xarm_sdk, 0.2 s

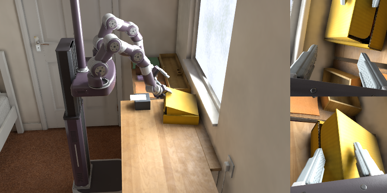R 501 50 122, 54 61 -59, 77 -6 63, 56. L 501 182 158, 71 -49 -50, -56 3 -83, 76. Base. Camera 223 -1779 1209, 6 86 -51, 100 -7 0
right.set_servo_cartesian([501.4, 50.3, 122.3, 132.8, -30.1, 113.6])
right.set_gripper_position(503)
left.set_servo_cartesian([501.0, 182.1, 158.1, -121.2, -14.8, -115.9])
left.set_gripper_position(692)
base.move(0.0, 0.0, 0.0)

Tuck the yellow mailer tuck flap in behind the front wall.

right.set_servo_cartesian([507.2, 49.7, 121.4, 132.5, -29.9, 113.7])
right.set_gripper_position(501)
left.set_servo_cartesian([501.1, 182.2, 157.9, -121.2, -14.8, -115.9])
